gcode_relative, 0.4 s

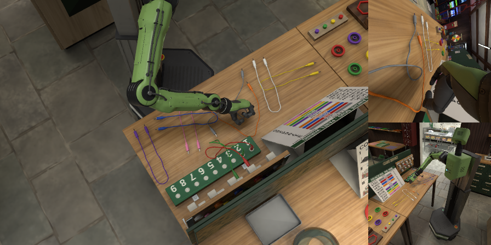R 403 -450 866, 45 -44 -78, 72 70 1, 8, tips 18 30 106, 18 64 108, 6 43 74, -10 41 66. Base. Camera 280 -1101 2512, -8 36 -93, 100 6 -6

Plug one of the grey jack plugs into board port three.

G91 G1 X-2.9 Y-0.2 Z1.8 A0.1 B-0.4 C0.1 S8.5
M100 (base) -63.2 4.5 -8.4
